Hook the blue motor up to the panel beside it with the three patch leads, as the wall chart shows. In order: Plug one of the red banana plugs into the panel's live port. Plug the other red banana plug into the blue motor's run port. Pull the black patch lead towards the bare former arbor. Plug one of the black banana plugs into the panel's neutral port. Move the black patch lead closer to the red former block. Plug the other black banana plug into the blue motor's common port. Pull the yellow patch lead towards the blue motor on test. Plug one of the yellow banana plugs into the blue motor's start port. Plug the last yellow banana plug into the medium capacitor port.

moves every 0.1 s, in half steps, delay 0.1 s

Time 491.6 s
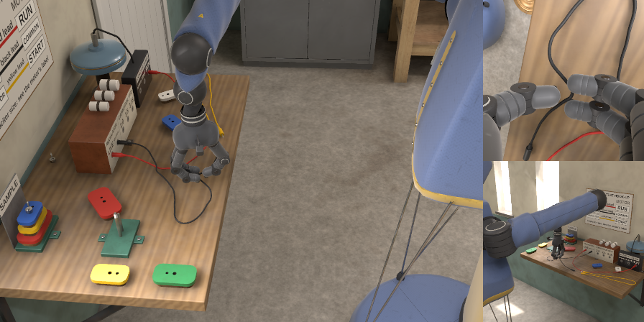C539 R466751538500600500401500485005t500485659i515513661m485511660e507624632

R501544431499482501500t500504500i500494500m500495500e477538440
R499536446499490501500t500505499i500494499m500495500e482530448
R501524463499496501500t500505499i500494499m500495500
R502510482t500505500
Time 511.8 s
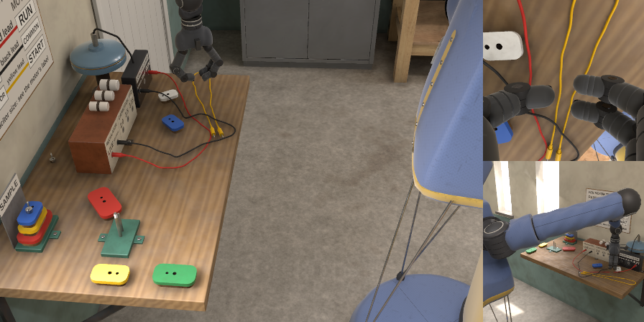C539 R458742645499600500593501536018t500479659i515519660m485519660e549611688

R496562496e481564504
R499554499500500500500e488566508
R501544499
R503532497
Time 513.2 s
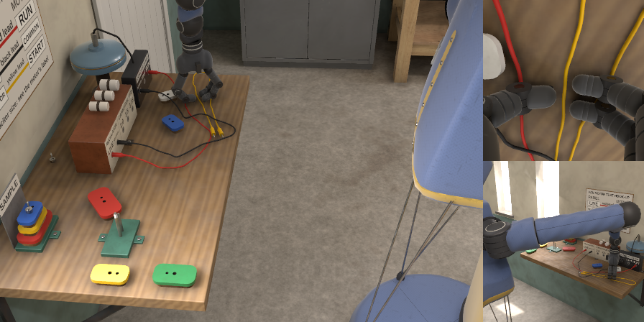C539 R456761645500600500593500536014t500482658i515517660m485517660e545626689

Rt500503501i500496501
Ri500496501m500495501
Rt500503500i500496500m500495500
Rt500504500i500495500m500495500
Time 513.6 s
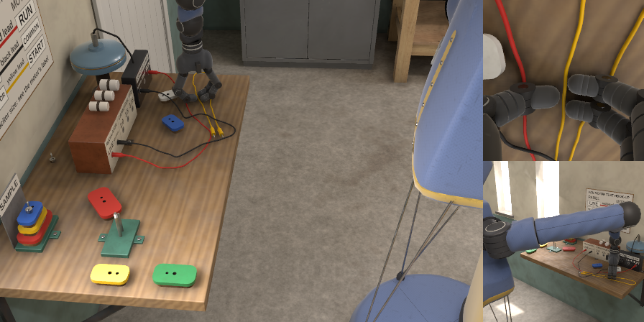C539 R456761645500600500593500536006t500485659i515513660m485512660e545626689

Rt500504500i500495500m500495500
Rt500504500i500496500m500495500
Rt500504500i500496500m500495500
Rt500504500i500496500m500495500
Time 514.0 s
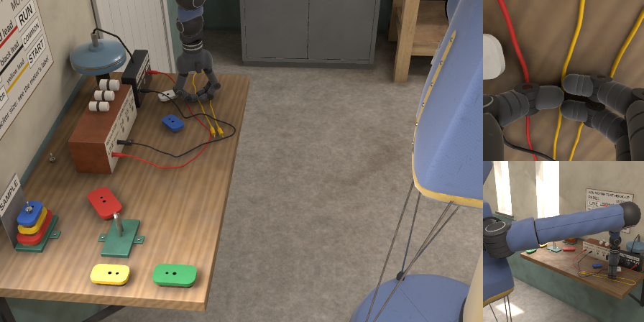C539 R456761645500600500593500536000t500489658i515508660m485507660e545626689

Rt500504500i500495500
Rt500500499i500499500m500499500
Rt500507496i500495497m500494497
Rt500513491i500490493m500489493
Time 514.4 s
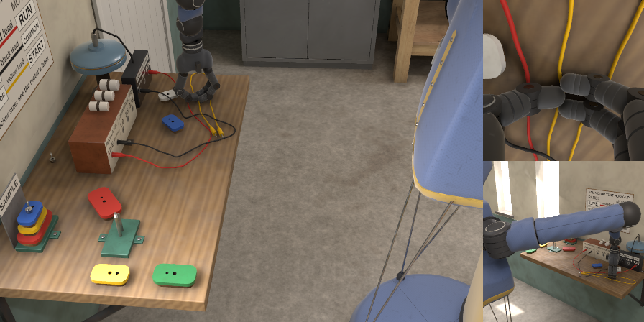C539 R456760645500600500593500536000t500490659i515506660m485506661e545626689

Rt500517489i500487492m500485491
Rt500516489
hold
Rt500516489
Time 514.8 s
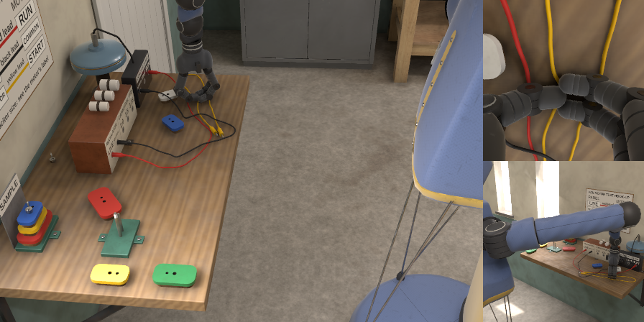C539 R456761645500600500593500536000t500491658i515505659m485505660e545626689

R501496499
R501488499
R501478499i500487492
R503466497t500516488m500485491
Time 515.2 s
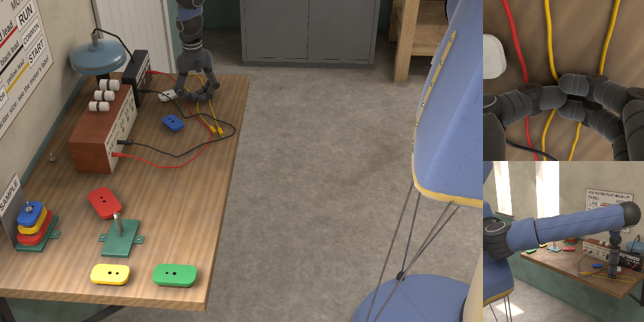C539 R456759645500600500593500536000t500492659i515505660m485505660e545626689

R502456496
R500450497
R501460499t500517488
R501478499
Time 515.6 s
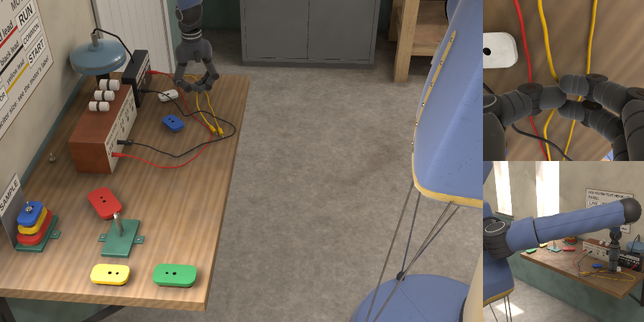C539 R457750645499600500593501536000t500491659i515504660m485504661e547622689

hold
hold
hold
R499498520
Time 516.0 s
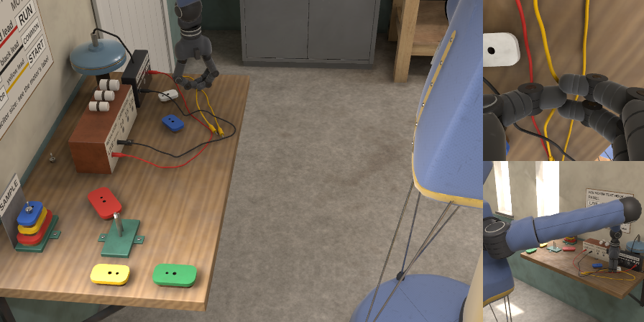C539 R457749645500600500593500536000t500492659i515504660m485505661e548620689

R496500545
R492504565500498500500e508506509
R490508577500496500500e508506509
R487512580500494500500
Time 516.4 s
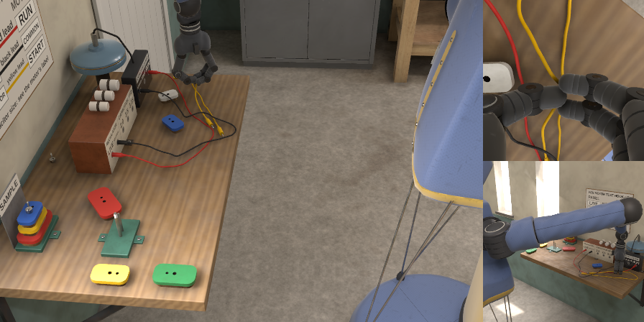C539 R455750656500600500593500537000t500492659i515504660m485505661e549621691

R489520579500494500500
R487528577501494501500e505546514
R488532572501494501500e500554511
R493530554501496501500
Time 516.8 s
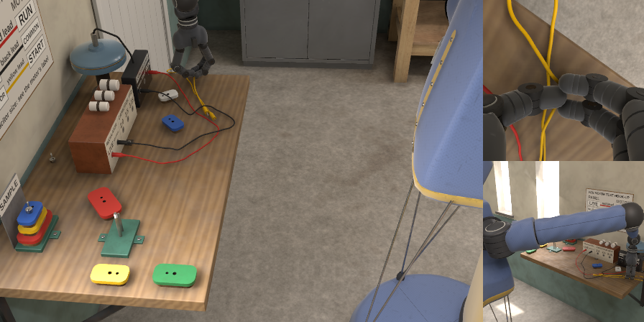C539 R452756674500600499591500541000t500492659i515504660m485505661e551625694

R495518532
R498506513
R500498503
hold
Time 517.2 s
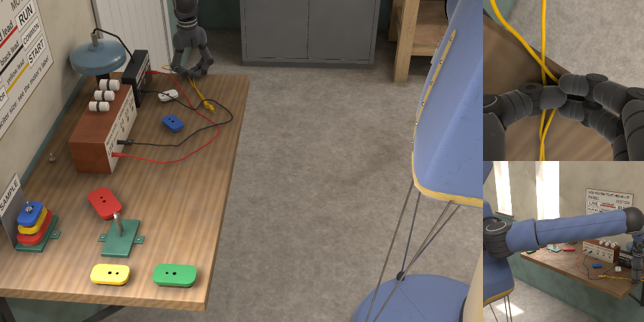C539 R450760681500600499591500542000t500492659i515504660m485505661e551630694

hold
hold
hold
R507472490
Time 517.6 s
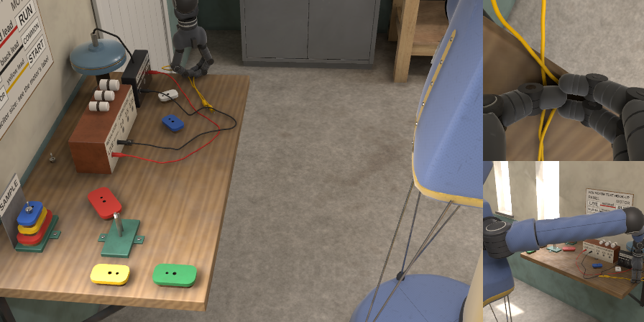C539 R450760681500600500591500542000t500492659i515504660m485505661e551630695

R512444483
R518420478
R522410471
R525404471
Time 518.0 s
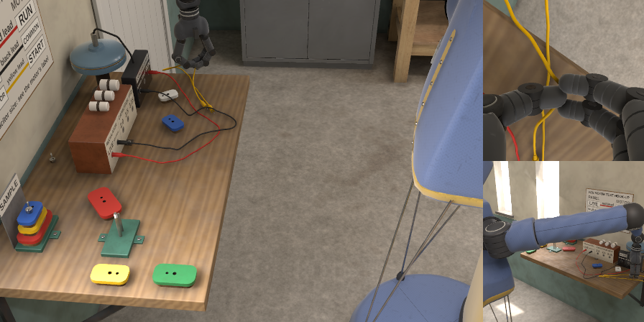C539 R453748678499600500591501542000t500492659i515504660m485505661e555625696

R531404471e523452504
R536408469i500486491e525452504
R542410469m500485490
R552416468
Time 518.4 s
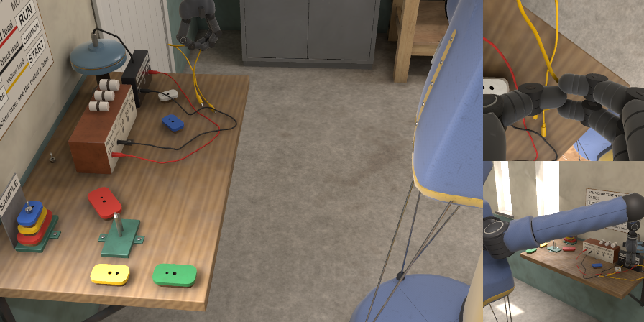C539 R460728671499600500591501542000t500492659i515504660m485504661e562613699

R562426467e542464513
R576450467500496497500e548454510
R579478470500492497500e548464513
R550524486499490499500
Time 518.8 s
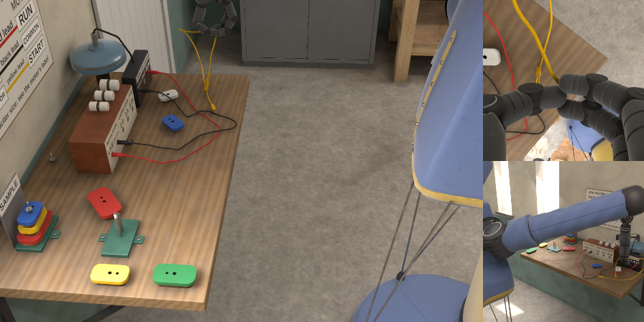C539 R475715665499600501590501544000t500492659i515504660m485504661e574604702

R513566505497490497500e494546514
R481586518499492496500e469560505
R461584523499492499500e456554494
R453578522500492500500e454544489
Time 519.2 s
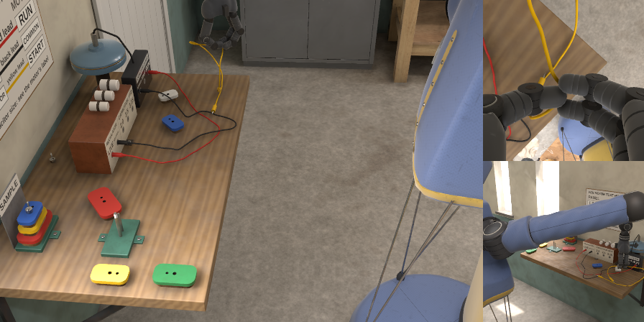C539 R476729667501600500587500550000t500492659i515504660m485504661e574609704

R450572525501494501500e452542484
R445570529501494501500e448544480
R439568532500494503500e444546475
R435564533e444544473
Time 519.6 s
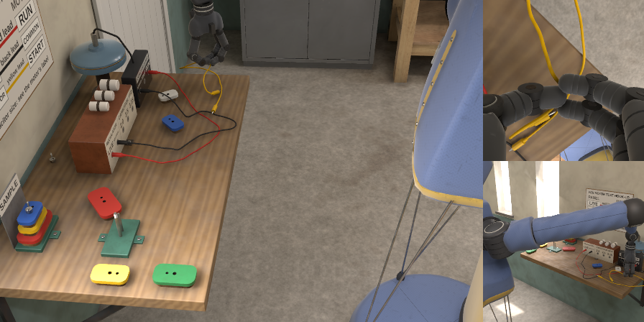C539 R464746674502600499584499554000t500492659i515504660m485504661e563618700

R435560533501498504500e449554474
R450544525e460552480
R467528517
R483508508
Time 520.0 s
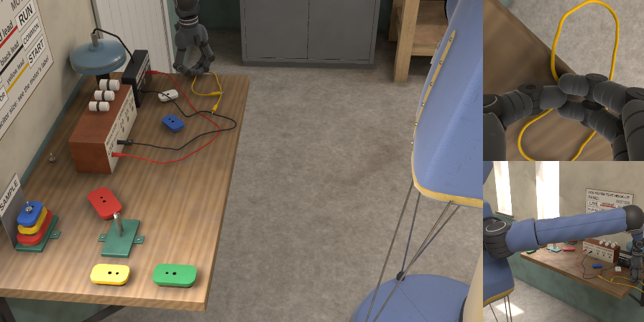C539 R452758680501600499583500556000t500492659i515504660m485504661e552628695

R497500500
R500496497501500501500
hold
hold
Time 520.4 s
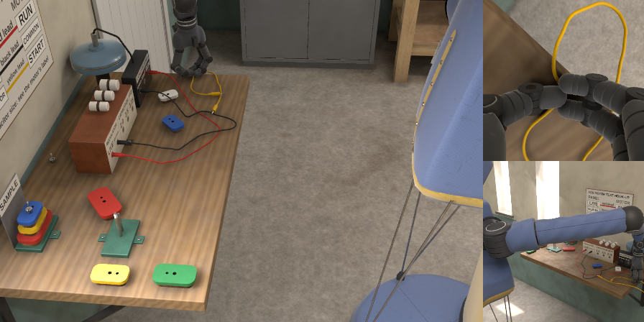C539 R450760681500600500583500556000t500492659i515504660m485504661e550629694

hold
hold
hold
R501498499t500515488i500488492m500486491
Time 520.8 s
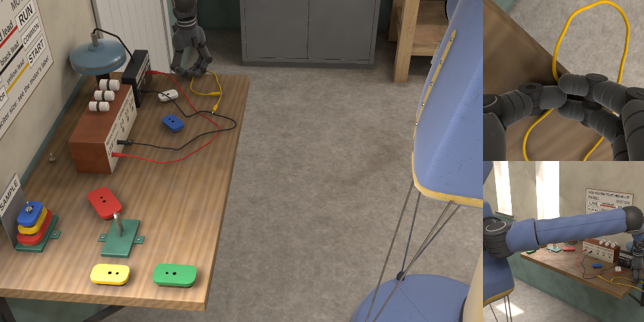C539 R450760681500600500583500556000t500492659i515504660m485504661e550629694

Rt500505493i500498496m500497495
R504498499t500491499i500512499m500512498
R504498499t500483501i500518500m500518499
R506496500t500482503i500520502m500520502
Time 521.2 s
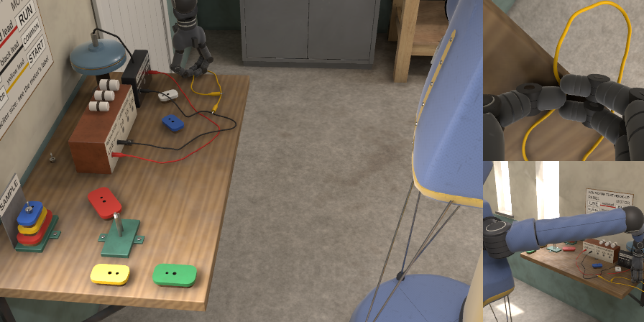C539 R450760681500600500583500556000t500489657i515509658m485509658e550629694

R506492500t500489501i500512501m500512501
R503480500i500505501m500505501
R501466499t500500499
R503450497
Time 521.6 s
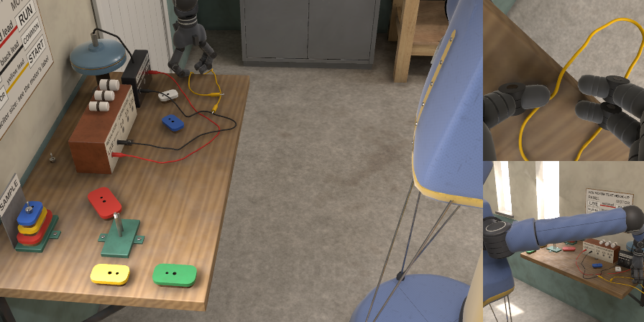C539 R450758682500600500583500556028t500474659i515524660m485524660e551629694

R503442497i500499500
R500458497
hold
hold
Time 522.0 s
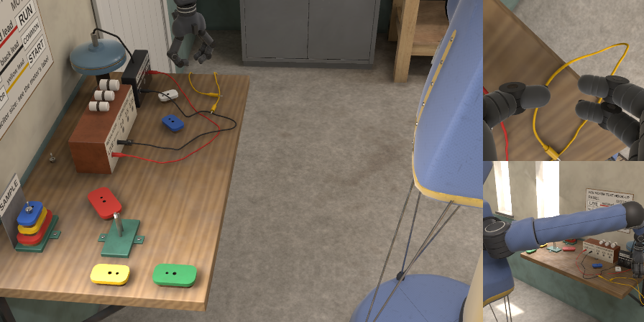C539 R451749681500600500583500556027t500475658i515524660m485524660e553624695

hold
hold
hold
hold
